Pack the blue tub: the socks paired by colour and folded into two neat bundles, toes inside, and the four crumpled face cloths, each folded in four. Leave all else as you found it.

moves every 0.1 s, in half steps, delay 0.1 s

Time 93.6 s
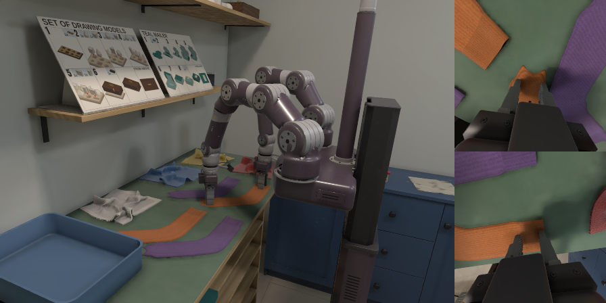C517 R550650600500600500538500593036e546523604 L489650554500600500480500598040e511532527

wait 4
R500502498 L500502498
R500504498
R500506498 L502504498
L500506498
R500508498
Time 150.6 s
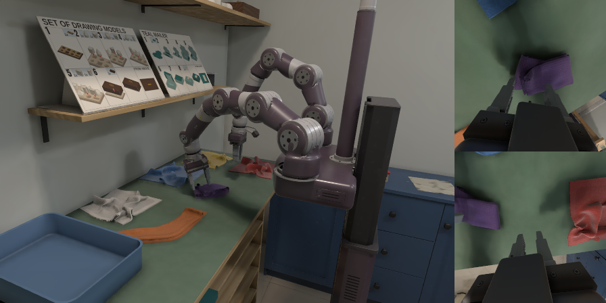C517 R519621609500600500538500593025e549504588 L479639571522597509589476538062e504540526

hold
hold
L500498496
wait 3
L498502498500502500500
L492506499500504500500
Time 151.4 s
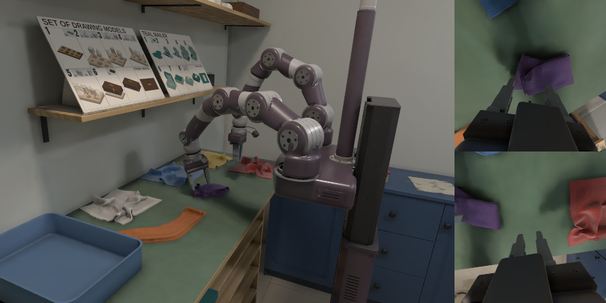C517 R519621609500600500538500593025e549504588 L479639571522597509589476538062e503540526

L490510499500506500500
L490514499500506500500
L494518498500504500500
L498518498
L500518498500502502500
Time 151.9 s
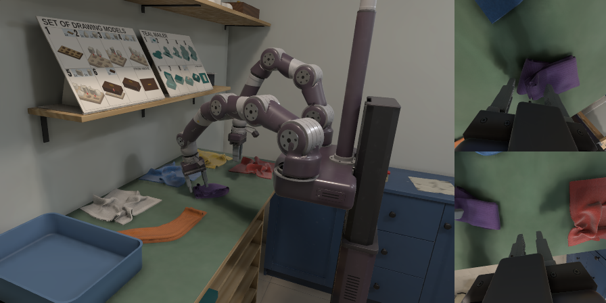C517 R519621609500600500538500593025e549504588 L476644571523597508591476534062e502547527

L502520498
L502516498
L500510498502500500500
L500506498
hold
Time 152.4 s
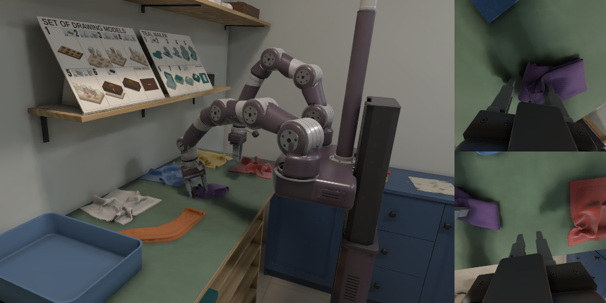C517 R519621609500600500538500593025e549504588 L476648571523597508591476533061e502550527

L502500498
hold
hold
L504500498500500498496
L506500498
L506498500502500498496
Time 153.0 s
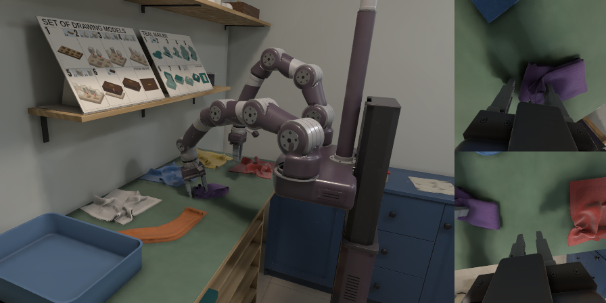C517 R519621609500600500538500593025e549504588 L476648571523597508591476533058e502550527

L508498499502500496500
L506498500502500496496
L506498500
L506498500502500498496
L506498500
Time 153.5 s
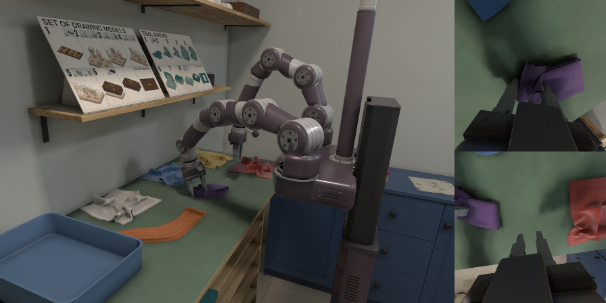C517 R519621609500600500538500593025e549504588 L478648571525596509591473533046e502550527

L506498500500500498496
L506496500500500496500
L506498500502500496496
L506498500
Re500502500 L506498500502500498496e496496504
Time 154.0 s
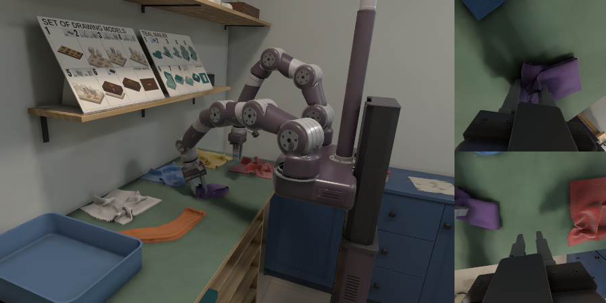C517 R519621609500600500538500593025e549504588 L479648572528595510590470533038e501551527

L506498500e496496502
Re502502500 L506498500502500498496e496498502
Re502502500 L506496500502500496500e496500502
L506498500502500496496
L506498500
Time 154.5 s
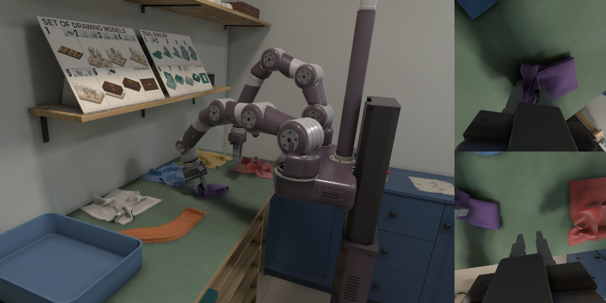C517 R519621609500600500538500593025e549505588 L480647572531594511589467532027e500550527

L508498497502500498496
L508498497
L506498498500500498496
hold
L502500498500500500496
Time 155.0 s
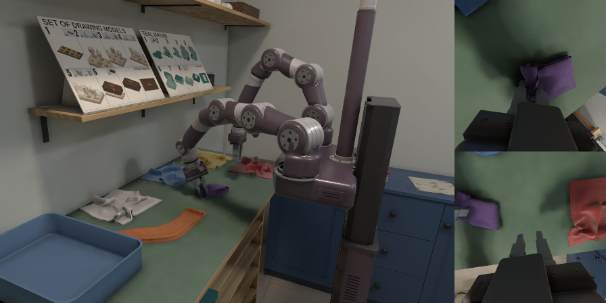C517 R519621609500600500538500593025e549505588 L481647573533594512588465532020e501550527

L504500496
L504498496500500500496
L502498498
L500498498500500500496
hold
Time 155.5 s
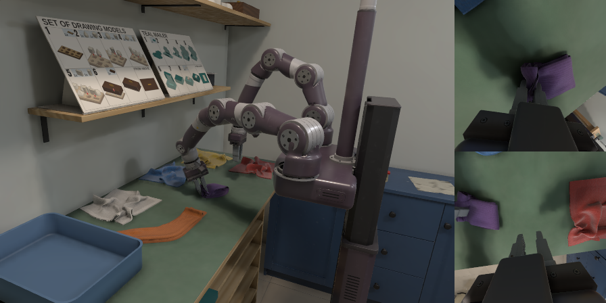C517 R519621609500600500538500593025e549505588 L482647573533594512588465532015e501550527

L502500498502500500496
hold
L502500496500500500500
hold
L500498498
hold
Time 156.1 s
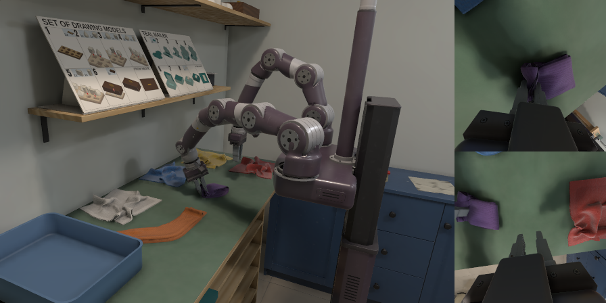C517 R519621609500600500538500593025e549505588 L482647572533594512588465532015e500550527

L504494498500500502504
L508486501
L510474505498500504504
L517460507496500506500
L521450507497500508500
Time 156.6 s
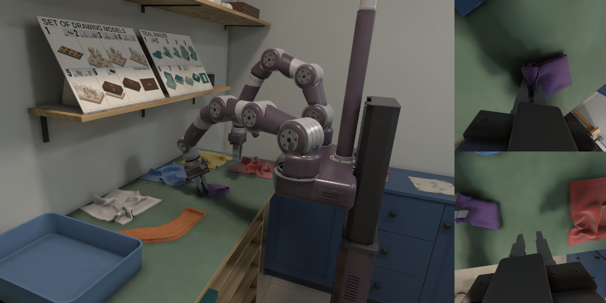C517 R519621609500600500538500593025e549505588 L483643574531595511589467532013e503543528

L522446502497498508500
L522442498497492508500
L524436494497484508500
L526434492495478510500
L526434492493476511500
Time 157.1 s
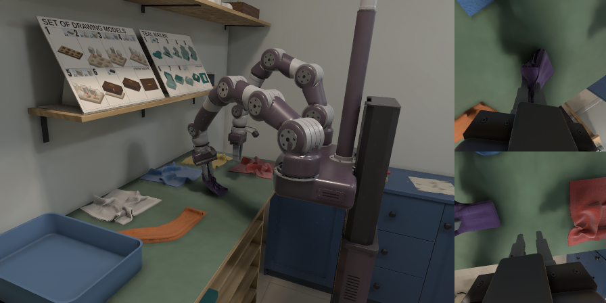C517 R519621609500600500538500593025e549505588 L489628574521597511588476541013e511523528

L520442493495474508500
L509456491496472504500
L501466488498468502500
L495470482500466500500
L490472477502466500500
